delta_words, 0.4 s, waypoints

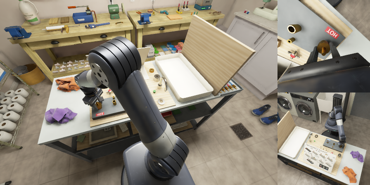R -254 606 379, 0 100 0, -39 0 -92, 40. Base. Head -17 52. Camera 682, 0 79 62, 100 0 0

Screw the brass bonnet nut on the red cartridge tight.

R right 0 ccw 38 open 15 B500500500
